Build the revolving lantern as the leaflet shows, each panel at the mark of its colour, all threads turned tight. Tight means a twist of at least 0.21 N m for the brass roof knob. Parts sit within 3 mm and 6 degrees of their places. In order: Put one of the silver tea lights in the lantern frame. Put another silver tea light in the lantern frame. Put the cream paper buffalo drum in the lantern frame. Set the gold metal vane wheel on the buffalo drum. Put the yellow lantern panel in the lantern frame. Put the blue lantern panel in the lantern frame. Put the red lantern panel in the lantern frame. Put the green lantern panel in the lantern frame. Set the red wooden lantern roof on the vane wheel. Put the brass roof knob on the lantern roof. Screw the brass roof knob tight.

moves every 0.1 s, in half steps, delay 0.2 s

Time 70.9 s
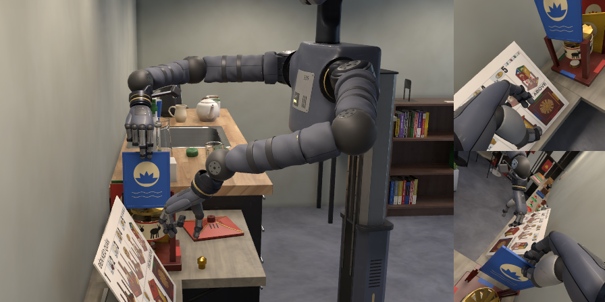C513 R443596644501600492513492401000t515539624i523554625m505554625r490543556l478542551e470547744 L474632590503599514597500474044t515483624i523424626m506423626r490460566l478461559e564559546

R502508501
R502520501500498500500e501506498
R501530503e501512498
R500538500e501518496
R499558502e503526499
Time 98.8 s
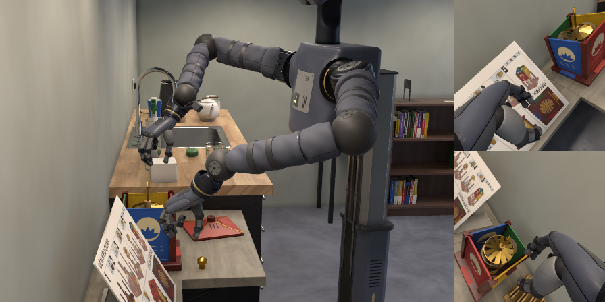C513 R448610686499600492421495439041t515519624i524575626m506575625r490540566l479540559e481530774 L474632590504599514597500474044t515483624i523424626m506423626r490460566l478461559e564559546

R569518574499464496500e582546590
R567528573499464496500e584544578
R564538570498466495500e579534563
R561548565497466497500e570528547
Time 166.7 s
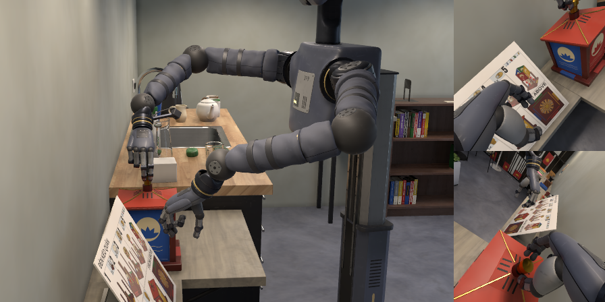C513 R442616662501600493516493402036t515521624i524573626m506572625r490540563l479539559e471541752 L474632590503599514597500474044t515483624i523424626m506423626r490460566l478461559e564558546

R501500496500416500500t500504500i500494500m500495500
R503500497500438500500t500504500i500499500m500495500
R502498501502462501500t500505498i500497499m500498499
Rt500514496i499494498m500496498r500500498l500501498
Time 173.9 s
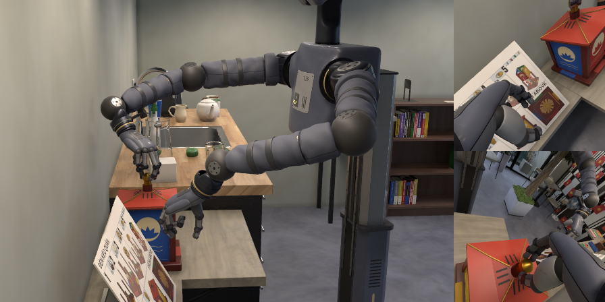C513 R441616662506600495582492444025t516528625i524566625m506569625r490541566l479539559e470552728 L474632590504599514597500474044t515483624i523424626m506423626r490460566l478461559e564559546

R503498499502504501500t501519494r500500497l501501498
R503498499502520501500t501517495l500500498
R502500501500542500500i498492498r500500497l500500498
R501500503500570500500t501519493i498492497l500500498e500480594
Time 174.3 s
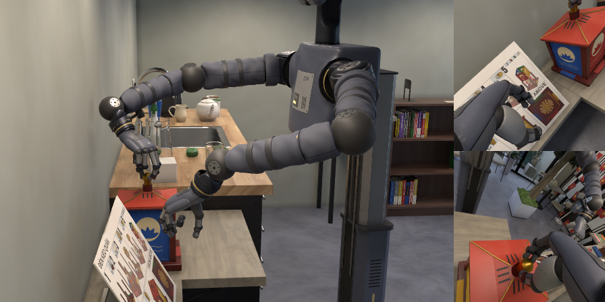C513 R441616662506600496583493445020t516530624i524565625m506566624r490540562l479539556e470552727 L473632590504599513597500474044t515483624i523424626m506423626r490460566l478461559e564559546

R501500503500590500500t501520494r500501497l500501498
R502500501499598502500t501518494l500501498
R502500501499592502500t501510497i499495499m500496499r500500499l500500499
R503500499498572499500t501502500i500499500m500499500r500499501l500499501
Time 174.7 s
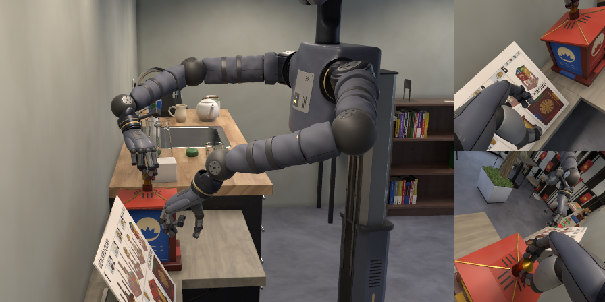C513 R441616662504600495549494413020t515530624i524565625m507566624r490541559l479540553e470548744 L474632590503599514597500474044t515483624i523424626m506423626r490460566l478461559e564559546

R501500498498548499500t501499500i500501500m500501500
R500500500498522499500t501498500i500502500m500502500
Rt501497500i500504500m500503500
R500500500500500500500t501494500i500505500m500505500r500500501l500500501
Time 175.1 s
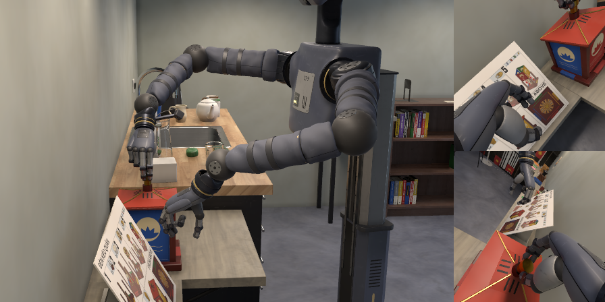C513 R442616662500600493498493400023t514528625i524566625m507567625r490540558l478539553e472537754 L474632590504599514597500474044t515483624i523424626m506423626r490460566l478461559e564559546

Rm500504500r500500502l500500503
Rt500496500l501500503
R500500500500496500500i500501500r500501504l501500504
R500500500500480500500r500500504l501500503
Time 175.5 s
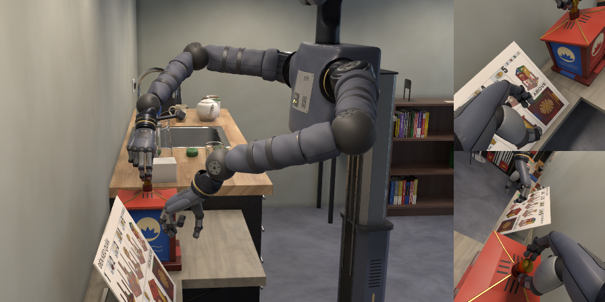C513 R442616662500600493495493400033t515523624i524571625m507572625r490540560l478539554e472537754 L474632590504599514597500474044t515483624i523424626m506423626r490460566l478461559e564559546

R499500502500458500500r500500504l500500502
R496500501502430501500l500500502
R496502499502410501500t500505500i500495500m500495500l500500501
R497500497500402500500i500490500m500490500r500500501
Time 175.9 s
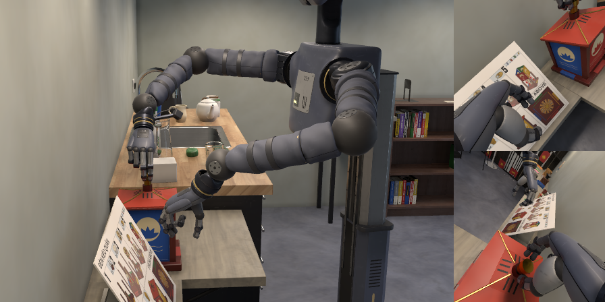C513 R442616662501600493511493401036t515521624i524572625m507572625r491540564l479539558e472542754 L474632590503599514597500474044t515483624i523424626m506423626r490460566l478461559e564559546

R499500496498408499500t500505500i500496500m500496500
R501500496501428498500t500504500i500501500m500501500
R501498503502454501500t500504500
R501498504502478501500t500504499i499496500m500497500
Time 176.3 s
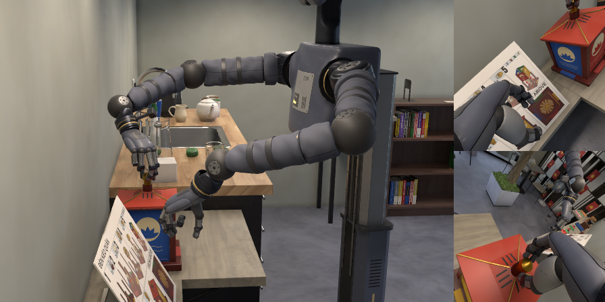C513 R441616662505600494570493429025t515526624i524566626m507566625r491540566l479539559e470551735 L474632590504599513597500474044t515483624i523424626m506423626r490460566l478461559e564559546

Rt500511496i499491498m499492498r499500498l500500498
R502500501t501518494i499488497m499489497r500500497
R500500500500506500500t502518494i499490497r500500497l501500497
R500500500500520500500r500500497
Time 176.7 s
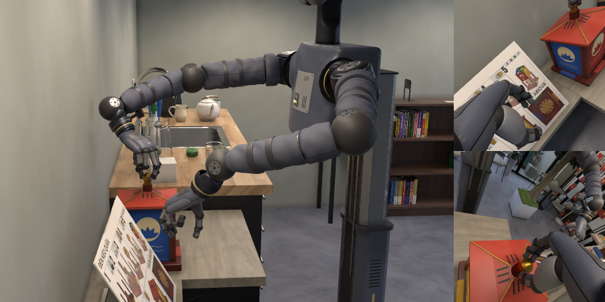C513 R441616662506600496584493446022t515528624i524566626m506566625r490540565l479539559e470552726 L474632590504599513597500474044t515483624i523424626m506423626r490460566l478461559e564559546

R501500503500542500500t502518495r500500497l501501498e498484563
R501500503500570500500m500492497r500500497l500500498
R501500503500590500500r500500497l500500498
R501500503499598502500
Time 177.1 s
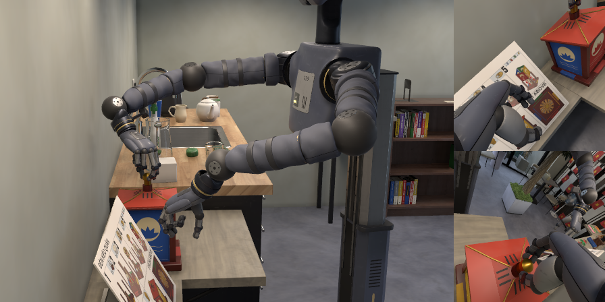C513 R441616662505600495574493433020t515529624i524564625m506564625r490540562l479539556e470551733 L474632590503599514597500474044t515483624i523424626m506423626r490460566l478461559e564559546

R502500501499592502500t501512497i499494499m500494498
R502500501498572499500t500503500i500498500m500498500r500500501l500500501
R502500501498542499500t500499500i500501500m500501500
R500500500500502500500t501498500i500503500m500502500
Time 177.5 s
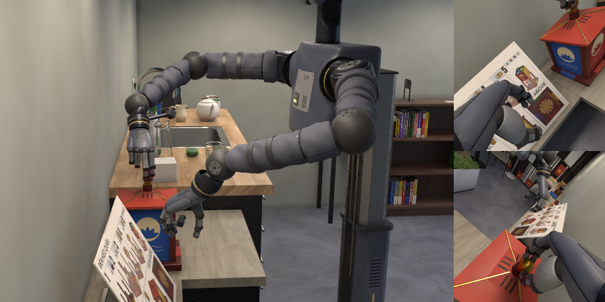C513 R441616662501600494517494402020t515529624i524565625m506565625r490540559l479539554e471543752 L474632590503599514597500474044t515483624i523424626m506423626r490460566l478461559e564559546

R498500499500464500500t501497499i500504499m500503499
R497502501500430500500t501495500i500505500m500505500r500500501
R497500501500410500500t500504500i499495500m500495500r500500506l500500505
R499500497500402500500t500504500i499496500m500496500
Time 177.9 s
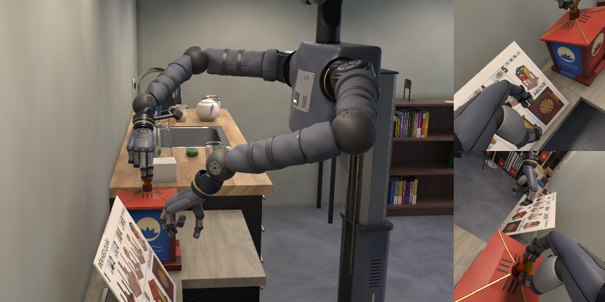C513 R442616662501600493511493401026t515526624i524567625m506567625r491540560l479540555e472542753 L474632590503599514597500474044t515483624i523424626m506423626r490460566l478461559e564559546

R499500496500408500500t500505500i500495500m500495500
R501500498500428500500i500498499m500499499
R502498501500454500500t500507499i499495499m500496499r499501499l500500499
R501498503502478501500t501516496i499493498m500493497r500500497l501500497
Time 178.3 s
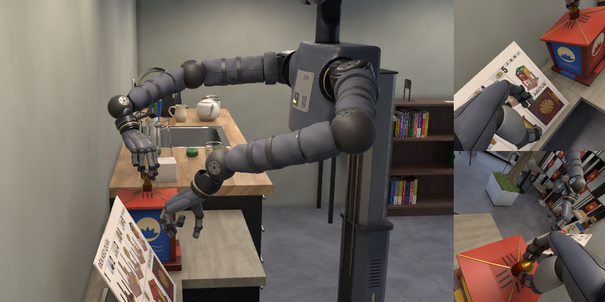C513 R441616662505600495570493429023t515528624i524566626m506566625r491540566l478539560e470551735 L474632590504599513597500474044t515483624i523424626m506423626r490460566l478461559e564559546

R501498503502492501500t501520494i499491498m500492497r500500497
Rt501517495i499493498m500493498r500500497l501500497
R501500503500506500500t502519494i499490498m500491497r500500497
R501498503500522500500r500500497l500500498
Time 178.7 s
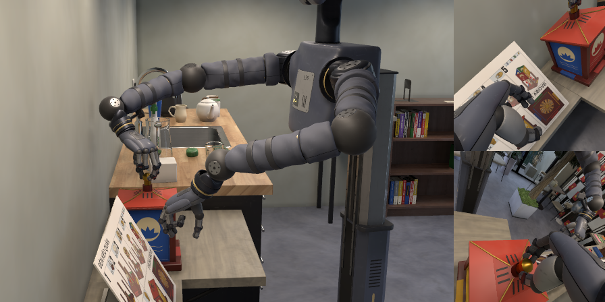C513 R441616662506600496584493446021t515529624i524565625m506564625r490540564l479540557e470552726 L474632590504599513597500474044t515483624i523424626m506423626r490460566l478461559e564559546

R501500503500542500500r500500497l500500498
R501500503500570500500t502517495i498492498r500500497l500501498
R501500503500590500500t503516495m499492497l500501498e505470608
R503500503500598500500t503515496i498493498m499493498r500501498l500501498
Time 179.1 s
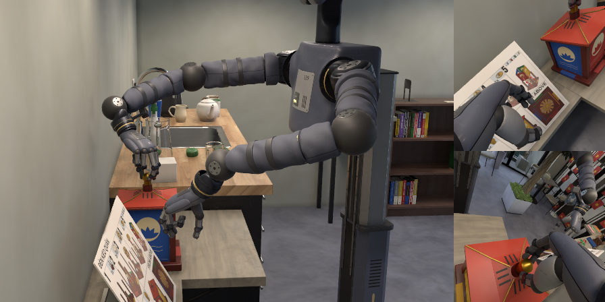C513 R441616662505600495574493434020t514529624i525564626m507564625r490540560l479540555e470551733 L474632590503599514597500474044t515483624i523424626m506423626r490460566l478461559e564559546

R503500503500592500500t502510498i499496499m500495499
R504500501497572501500t500502500i500499500m501499500r500500501l500500501
R502500501497548501500t500499500i500501500m501501500
R501500503500522500500t501498500i500502500m500502500
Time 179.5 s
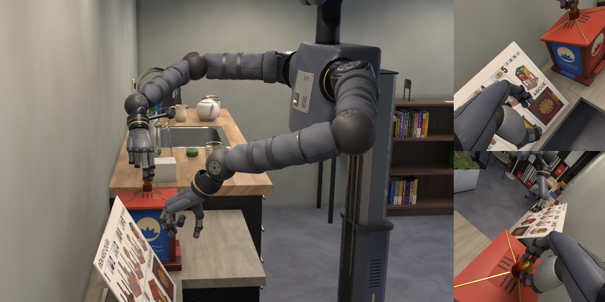C513 R441616662501600494517494402021t514529624i524565626m506564626r491541558l478541552e471543752 L474632590504599514597500474044t515483624i523424626m506423626r490460566l478461559e564559546

Rt501497500i500504500m500503500
R500500500500500500500t501495499i500506499m500504499r500500501l500499501
R500500500t501495500i500506500m500506499r500500503l500500502
Ri500504500m500504500r500500504l500500502
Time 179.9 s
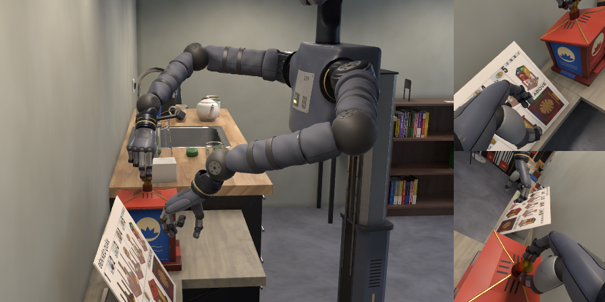C513 R442616662500600493495493400026t514526625i524567626m507567626r491540559l478541554e472537755 L474632590503599514597500474044t515483624i523424626m506423626r490460566l478461559e564559546

R500500500500496500500r500500504l500500502
R500500500500482500500r499501503
R498500499502462501500r500500502l500500502
R497502501502434501500r500500502
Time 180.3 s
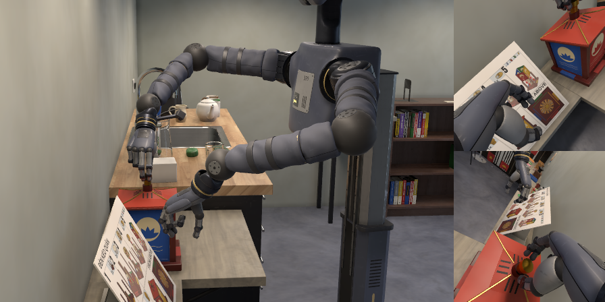C513 R442616662500600493496493400036t515521625i524573626m507572625r491540563l478540556e472538755 L474632590503599514597500474044t515483624i523424626m506423626r490460566l478461559e564559546

R498502499500412500500t500506500i500494500m499494500l501499503
R497500497500402500500
R499498496500406500500t500506500i500493500m500494500
R501498496500426500500t500505500i500494500m500494500
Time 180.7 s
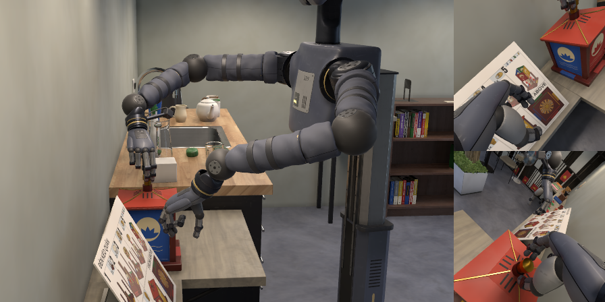C513 R441616663502600494540493408034t515522625i524572626m507571626r490540566l478540558e471548748 L474632590503599513597500474044t515483624i523424626m506423626r490460566l478461559e564559546

R501500498500450500500t500505500
R501500503500474500500t500508498i499496499m500497499r500500499l500500499
Rt501515495i498493497m500496497r500500497l500500497
Rt501515495m500496497
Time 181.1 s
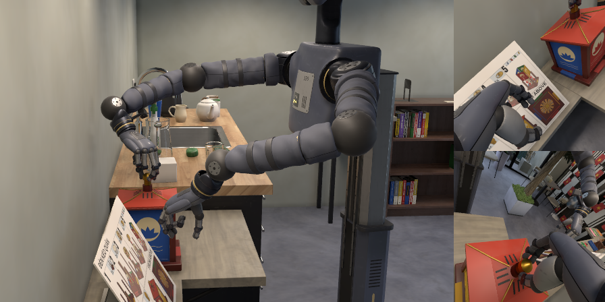C513 R441616662506600495582493443023t515527625i524565626m506564626r490540566l479539560e470552728 L474632590504599514597500474044t515483624i523424626m506423626r490460566l478461559e564559546

R499500502502504501500t501513496i499494498r500500497l501500497
R502498501502520501500t502515496i499492498m500494498r500500497l501501498
R502498501502540501500t502517495i499490497m500492497l501501498
R501498503500566500500t502518494r500500497l500500498
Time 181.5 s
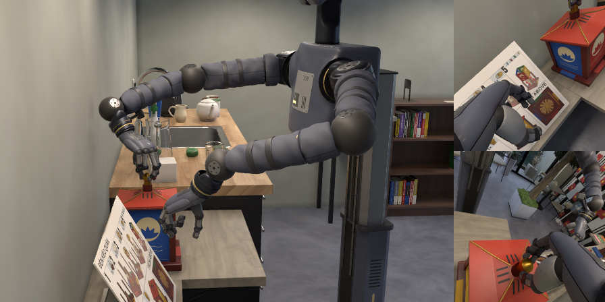C513 R441616662506600496583493445021t515529624i524565625m506564625r490540563l479539557e470552727 L473632590504599514597500474044t515483624i523424626m506423626r490460566l478461559e564559546

R503498503500588500500t503520494i498490497m500491497l500500498e506470611
R503498503500598500500t503519494r500500497l500500498
R503498503497594501500t502513496i499493498m500494498
R504498501497574501500t501504499i500498499m500498499r500500501l500500501
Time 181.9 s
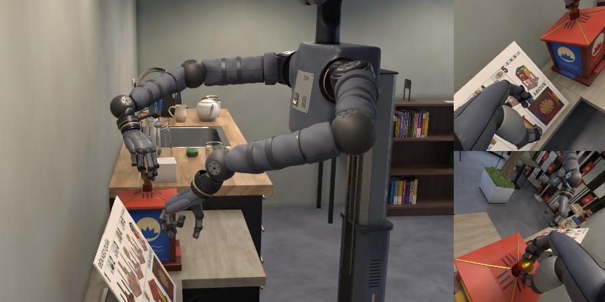C513 R441616662503600495551494414020t514529624i524564625m506564625r491540560l479540554e470549743 L473632590504599514597500474044t515483624i523424626m506423626r490460566l478461559e564559546

R504498501498546499500t500499500i500501500m500501500
R502498501500506500500t501498500i500502500m500502500
R500498500500468500500t501497500i500504500m500503500
R498500499500434500500t501496500i500505500m500504499
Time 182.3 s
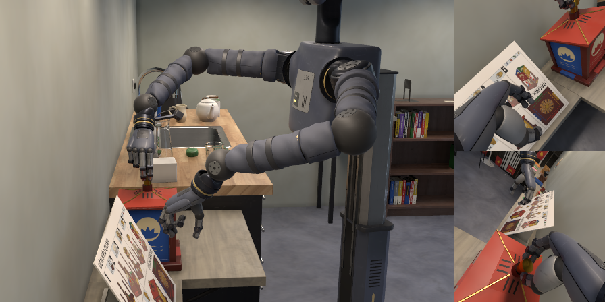C513 R441616662500600493500493400023t513528624i525565625m507566625r491540559l479540554e472539755 L474632590504599514597500474044t515483624i523424626m506423626r490460566l478461559e564559546

R496502501500412500500t501505500i499495500m499500500r499500506l500499506
R496502499500402500500t502506499i499496499m500496499l500499505
R499500496500406500500t502514497i499493498m500492498r500501502l500500502
R501500498502426501500t500499500i500501500m500496500r500501502l500500501
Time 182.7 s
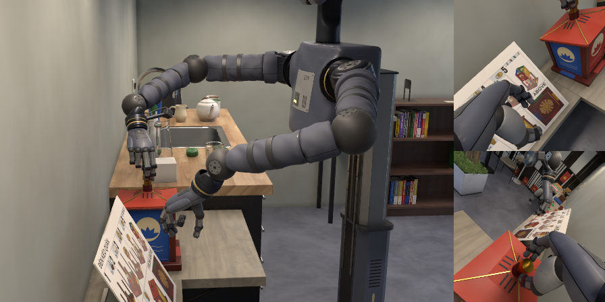C513 R441616662503600494540493409028t514525624i524568625m506569625r490540561l479540555e471548748 L474632591503599513597500474044t515483624i523424626m506423626r490460566l478461559e564559546

R503498499502450501500t499504499i500497500m500499500r500500501
R502498501500476500500t499512497i499494499m500497499r500500499l501500499
R501500503500492500500t500521493i498490497m500494497r500500497l501501497
Rt500521494i499492498
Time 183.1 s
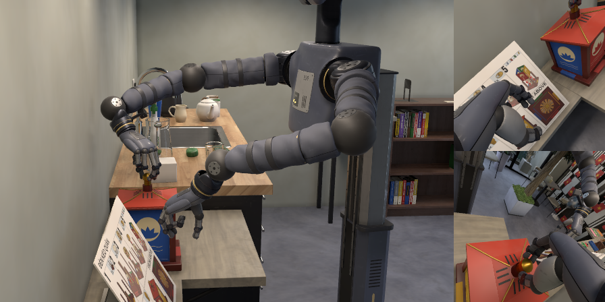C513 R441616662506600496582493443023t516527624i524566625m506565625r490540566l478539559e470552728 L474632590504599514597500474044t515483624i523424626m506423626r490460566l478461559e564559546

R500500500502504501500t501518495r500500497l501500498
R501500498502520501500t501515496i499493498m500495498r500500497l500500498
R502500501502540501500t501516495m500494498l500500498
R502500501499566502500t501517495m499493498r500500497l500500498
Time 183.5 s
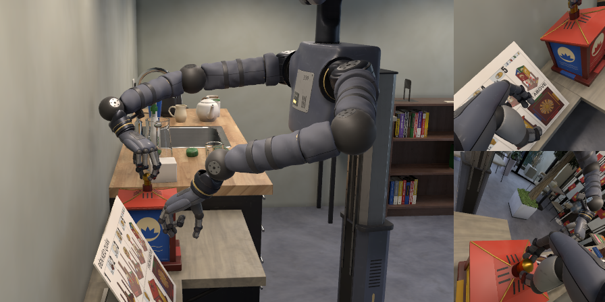C513 R441616662506600496583492445021t515530624i524565625m506565625r490540562l479540556e470553727 L473632590504599513597500474044t515483624i523424626m506423626r490460566l478461559e564559546

R502500501499588502500t502519494i499492498l500501498e504474610
R502500501500598500500r500501497l500501498
R502500501498594499500t502513496i499494498m500495498r500501499l500500499
R503500499498574499500t501504499i499498499m500498499r500500501l500499501
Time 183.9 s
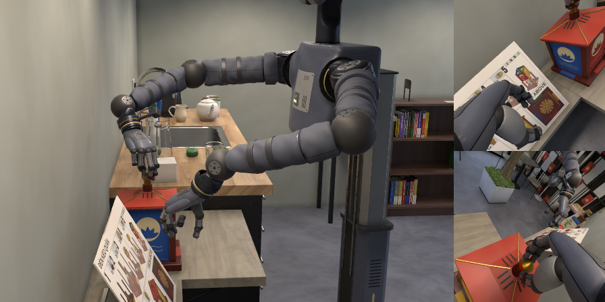C513 R441616662503600495551494414021t514529624i524565625m506565625r490540559l479540553e470549744 L474632590504599514597500474044t515483624i523424626m506423626r490460566l478461559e564559546

R501498498498550499500t500499500i500501500m500501500
R501498498498524499500t501497500i500502500m500502500
R500500500499508502500t501497500i500504500m500503500
Rt501496500i500505500m500504500
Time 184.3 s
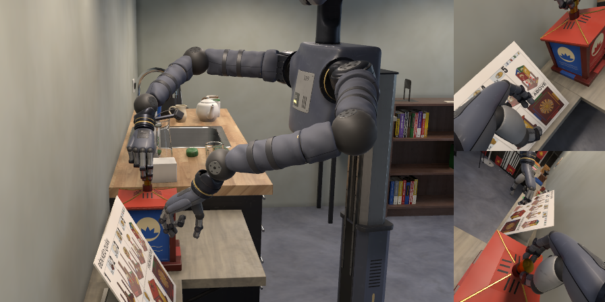C513 R442616662500600493499493400023t514528624i524565625m506566625r490540559l478540553e472540755 L474632590504599514597500474044t515483624i523424626m506423626r490460566l478461559e564559546

R500500500500500500500t500495500m500504500r500500502l500500502
Rt500496500i500503500r500498503l501499503
R498500499500486500500r500498503
R498500499500468500500t501503500i500499500m500498500r500501505l501500504
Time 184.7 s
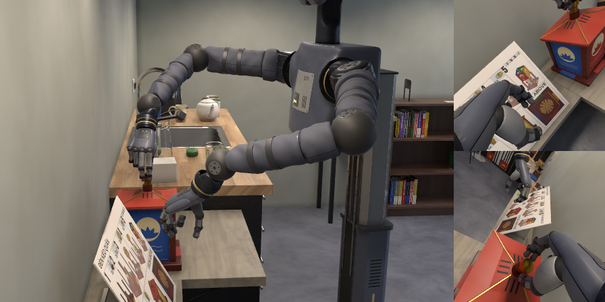C513 R442616662500600493495493400032t515524624i524570625m506571625r490540560l478540554e472538755 L474632590504599514597500474044t515483624i523424626m506423626r490460566l478461559e564559546

R497502501500440500500t501505500i500491500m500491500
R497502501502414501500
R498500499500418500500t500504500i500496500m500496500l500500501
R501500498500440500500i499501500m500502500
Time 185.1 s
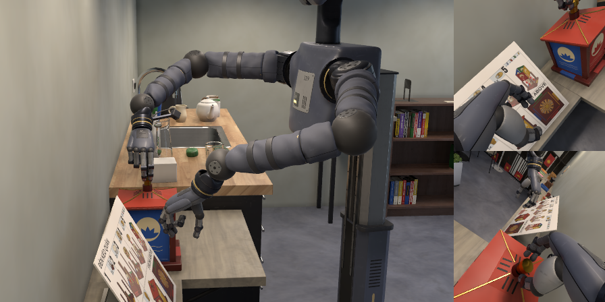C513 R441616662501600493519493402029t515524624i524569625m506569625r491540565l479539559e472545753 L474632590503599513597500474044t515483624i523424626m506423626r490460566l478461559e564559546

R502500501500466500500t500503500
R503500503500486500500t500504499i499496499m500497499
R501500503t501511497i499492498m500492498r500500497l500500498
Rt502518494i499489497m500489496
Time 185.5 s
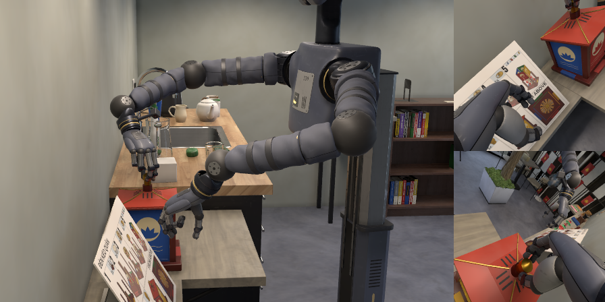C513 R441616662504600494560493420025t515527624i524567625m506567625r490541566l479539560e470551741 L474632590504599514597500474044t515483624i523424626m506423626r490460566l478461559e564559546

R500500500500512500500l501500497
R502500501500530500500t502517495m500490497r499500497
R501500503500556500500l501501497e505476557
R501500503500582500500t502518495r500500497
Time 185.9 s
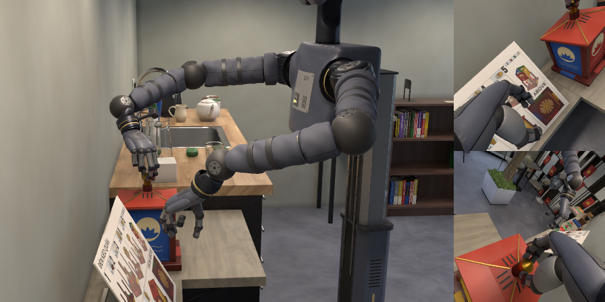C513 R441616662504600494559493420021t515529624i524564625m506564625r491541563l479539557e470551741 L474632590504599514597500474044t515483624i523424626m506423626r490460566l478461559e564559546

R501500503500584500500t501509498i499495499m500496498r500500499l500500499
R502500501498564499500t500499500i500499500m500500499r500500502l500499501
R502500501t500498500i500501500m500501500r500500502l500500502
R500500500500492500500t501497500i500503500m500502500l500500502
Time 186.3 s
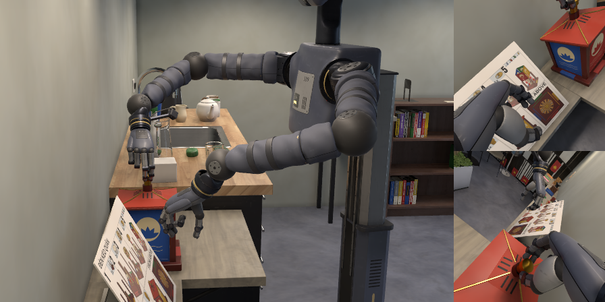C513 R441616662501600493512493401021t515529624i524564625m506565625r490541560l479540555e472543753 L474632590504599514597500474044t515483624i523424626m506423626r490460566l478461559e564559546

R497500501502452501500t501507499i499497499m500497499r500500503l500500503
R497500501502416501500t501515497i499493499m499493498r500500501l500500501
R498500499500412500500t502521494i499489497m499490496r500501498l500500498
R501500498498432499500t501518495m500490496r500500497l501501497
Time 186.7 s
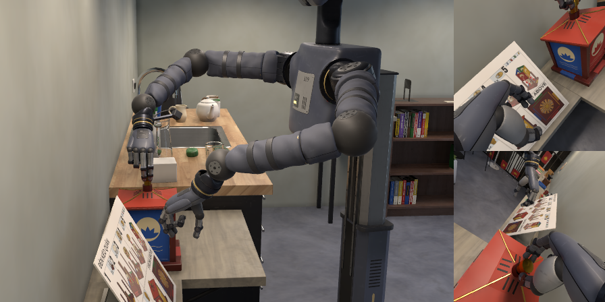C513 R441616662501600493514493401024t515527624i524566625m507566625r490540563l479539557e472544753 L474632590503599514597500474044t515483624i523424626m506423626r490460566l478461559e564559546

R501500498500460500500i498489497r500500497
R502500501500484500500m500491497r500500497l501501498
R502500501500496500500l500500498
hold
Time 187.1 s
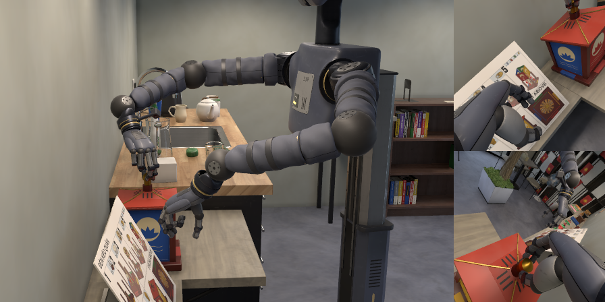C513 R441616662504600494560493420020t516529624i524565625m506565625r490541561l479540555e470551741 L474632590504599514597500474044t515483624i523424626m506423626r490460566l478461559e564559546

R500500500500510500500t501519494r500501497l500500498
R502500501500526500500
R501500503500550500500
R501500503502576501500m500492497r499501499l500501499
